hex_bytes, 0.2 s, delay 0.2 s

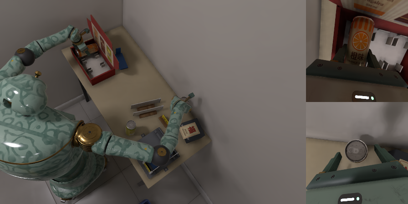R 352 1129 524, 36 79 50, 81 -1 -58, 100. L -288 1186 896, 24 96 16, 57 0 -82, 57. Base. Camera 1250, 13 90 41, 99 -14 0

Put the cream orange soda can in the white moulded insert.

80980181080080080017B82080481C80080080091F800800800
